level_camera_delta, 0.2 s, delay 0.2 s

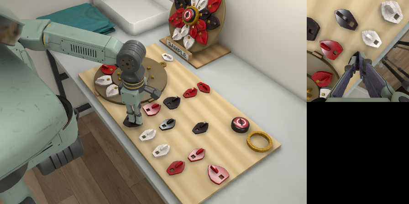R -67 738 672, 0 100 0, -36 0 -93, 6. Base. Camera 787, -1 71 71, 100 2 0

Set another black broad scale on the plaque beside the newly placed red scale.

R519455558500517500497
